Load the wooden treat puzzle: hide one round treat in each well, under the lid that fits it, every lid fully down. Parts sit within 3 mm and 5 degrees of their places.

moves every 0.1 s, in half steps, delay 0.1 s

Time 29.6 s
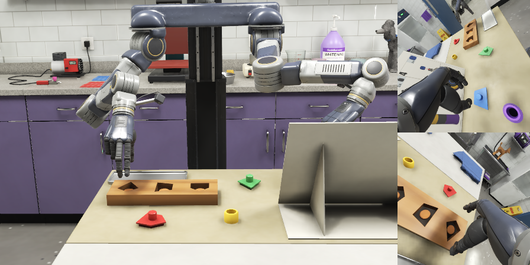C515 R451606555500600500496500400096t515488623i523602625m506606626r490540566l478539560e411586641 L594599559500600500593500537033t515477624i524429625m506429625r490460566l479461560e554551599

R514498471500490500500t500516502i500491500m500488500
R528500448500482500500t500515501m500488500
R540500425500474500500t500511500i500496498m500488500e510460432
R547502406500466500500t500510500i500493499m500488500e517450419
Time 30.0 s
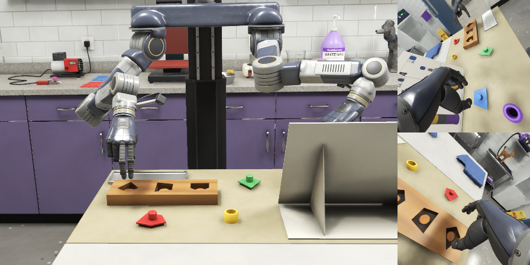C515 R455606546500600500506500400074t515504625i523592626m506594625r490540566l478539560e412581631 L594599559500600500593500537033t515477624i524429625m506429625r490460566l479461560e554551599

R551504399498462499500t500512500i500490500m500488500e532450418
R551510399498460499500t500511500i500488500m500488500e546454420
R548516407498462499500t500509500i500489500m500488500e557458426
R538528426498470499500t500507500i500489500m500495500e557472443 Lr500500501
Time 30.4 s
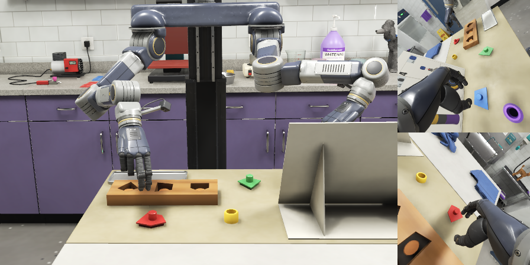C515 R466608524500600501534501406048t515517625i523581626m506579625r490540566l478539560e421570614 L594599559500600500593500537033t515477624i524429625m506429625r490460566l479461560e554551599

R525536449496480499500t500502500i500495500m500495500e548484463
R512536477496488499500t500503500i500495500
R502526494t501504499m500496499r500500499l501500499
R499514504t500502500m500499500r501500500l501500500
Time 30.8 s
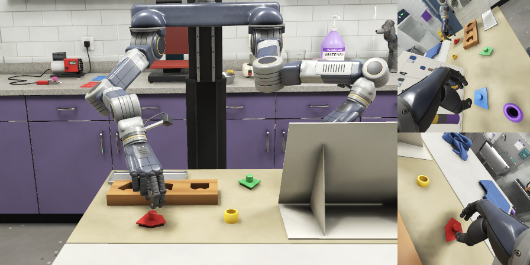C515 R471615515500600501547500412037t515521625i523573626m506573625r490540566l478539560e428568609 L594599559500600500593500537033t515477624i524429625m506429625r490460566l479461560e554551599

hold
Rt500499500
Rr499500500
Rr499500500
R499498502
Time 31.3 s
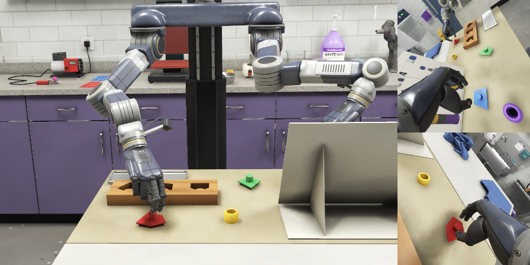C515 R471617515500600500547500412034t515523624i523571626m506572625r490540566l479539560e428569609 L594599559500600500593500537033t515477624i524429625m506429625r490460566l479461560e554551599

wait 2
R499506502
R497516503
R497526503
R499528502
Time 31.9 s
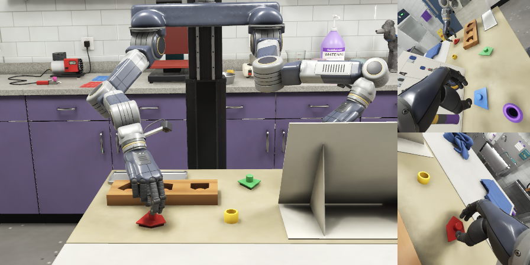C515 R470619515501600500547500412034t515523624i523571626m506572625r490540566l479539560e429571610 L594599559500600500593500537033t515477624i524429625m506429625r490460566l479461560e554551599

R501522503
R499512502499500502500
R499506504
hold
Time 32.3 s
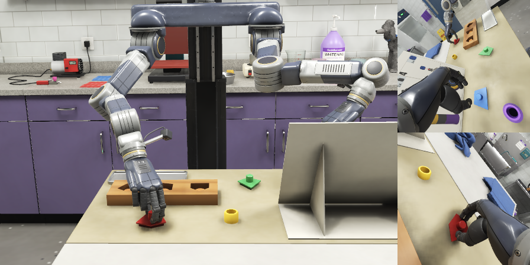C515 R470624515500600500547500412034t515523624i523571626m506572625r490540566l479539560e430572610 L594599559500600500593500537033t515477624i524429625m506429625r490460566l479461560e554551599

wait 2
Ri501501500
Rt500504500i501495500m500496500
Rt500510500i500494500m500489500
Rt500507500i500494500m500493500
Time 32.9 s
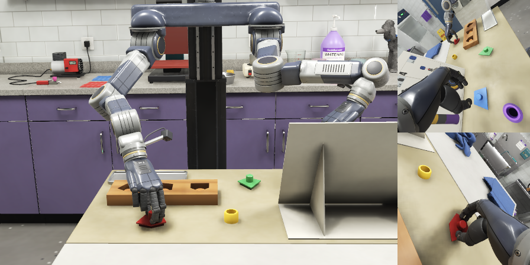C515 R470624515500600500547500412026t515526624i524568626m506567626r490540566l479539560e430572610 L594599559500600500593500537033t515477624i524429625m506429625r490460566l479461560e554551599

Ri500494500m500494500
Rt500500499i500499500m500499500
Rt501516495i499492497m500492496r500500498l500501498
Rt503531487i497485494m500485493r500500497l500500497
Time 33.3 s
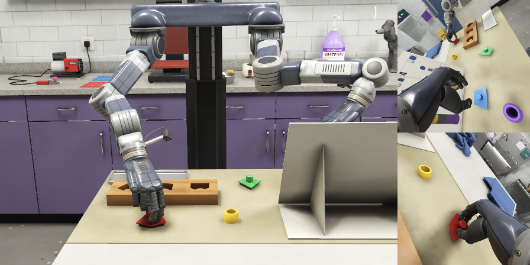C515 R470624515500600500547500412016t515531624i524563625m506561625r490540566l479539560e430572610 L594599559500600500593500537033t515477624i524429625m506429625r490460566l479461560e554551599

Rt505539480i497480492m499481490
Ri497481492r500500497l501500497
Ri497480492m499481490r500500497
R499496502t505533484m502486493l501501498
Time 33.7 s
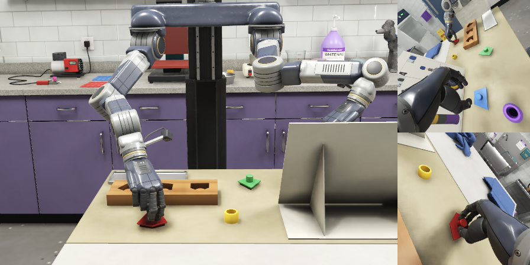C515 R470624515500600500547500412009t515536622i525563625m502556623r490540562l479539556e430572610 L594599559500600500593500537033t515477624i524429625m506429625r490460566l479461560e554551599

R499484502t504528487i496483494m504491496r500500497l500500498
R503466505500504500500t503521491i496483494m504499500l500500498
R513440517500520500500t499513495i496485495m501502501r500501497l500500498
R526424534500536500500t496505498i496487496m501506503r500501497l500501498
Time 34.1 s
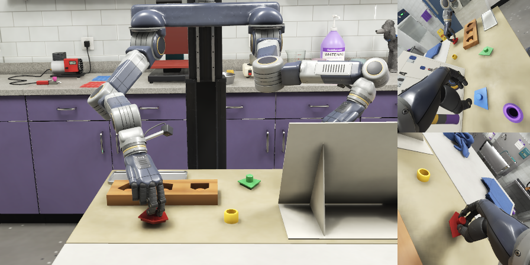C515 R472617516500600500541500409007t519538622i526567626m505552621r490540559l479540553e428571611 L594599559500600500593500537033t515477624i524429625m506429625r490460566l479461560e554551599

R543436553502550501500t495499500i496490497m501510504l500501498e489496502
R554458567502558501500t495498501i497491498r500501498
R559478570500562500500t498500500i497490497l500501499
R559490569500564500500t502507498i498489497m500502501r500502499
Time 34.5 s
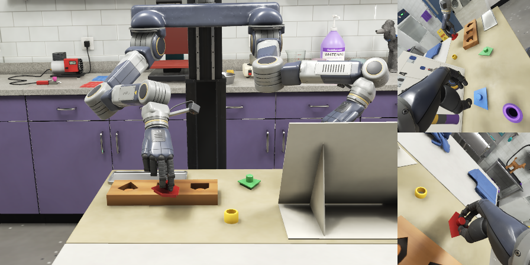C515 R482607529500600500500500400014t513534623i524564626m506560625r490541556l478541551e428572611 L594599559500600500593500537033t515477624i524429625m506429625r490460566l479461560e554551599

R559496570500564500500t504515495m500493497
R558500572500562500500t505521492i499490498m500491496e564506479
R560504573502558501500i498489497m500495498
R557506568502554501500t503518493i497486496m500496499
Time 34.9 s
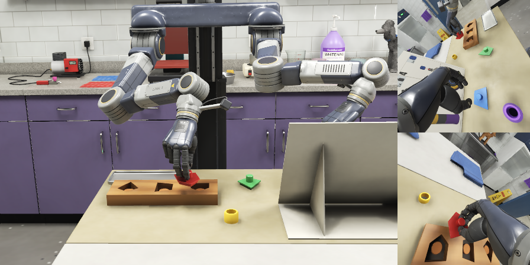C515 R494606544500600499455500411009t515538622i525567626m506556623r490543556l478541551e441575608 L594599559500600500593500537033t515477624i524429625m506429625r490460566l479461560e554551599

R547512556502542501500t502514495
R532518542502530501500t502512496i497486496m500498500
R517522525502516501500t501508498i498488497m500500501l500501500
R505520510502506501500t501503499i498491498m500503501
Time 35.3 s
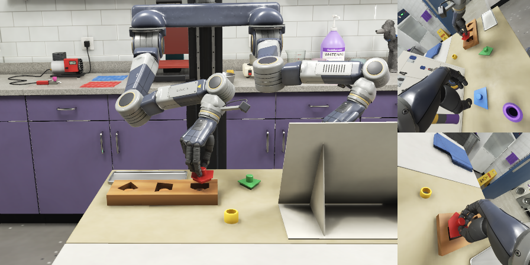C515 R502610553500600500435500424009t514537623i525566626m506555624r490543556l478542551e451577608 L594599559500600500593500537033t515477624i524429625m506429625r490460566l479461560e554551599

R499512502t501502499i499493498m500504501
R499504502t501501500r500500501l501499501
Rt501501500i499495499r500499503l501499502
Rt502506499i499495499m500499500l501499502
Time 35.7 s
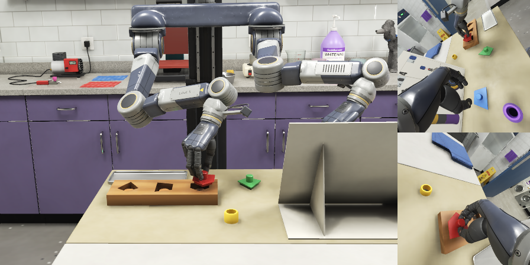C515 R502612553500600500434500424014t514533624i524564626m506559625r490542557l478541552e452578608 L594599559500600500593500537033t515477624i524429625m506429625r490460566l479461560e554551599

Rt502510497i499495499m500497499r499500501l500500501
Rr499501499l500500499
Rt501506498r500501498
Rt501505499m500499500
